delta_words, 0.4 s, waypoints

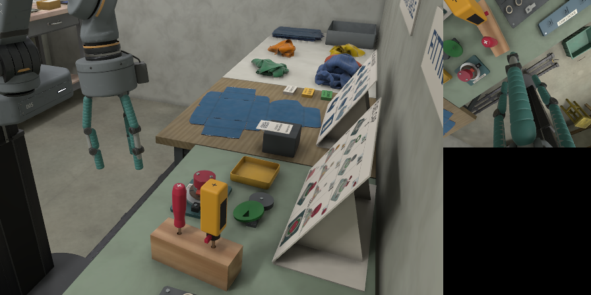R -182 393 683, 11 99 -9, -19 -7 -98, 78. Base. Camera 646, 1 47 88, 100 -3 0

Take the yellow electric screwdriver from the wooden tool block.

R right 152 up 10 near 41 tipnear 6 ccw 8 tipright 7 B500500500
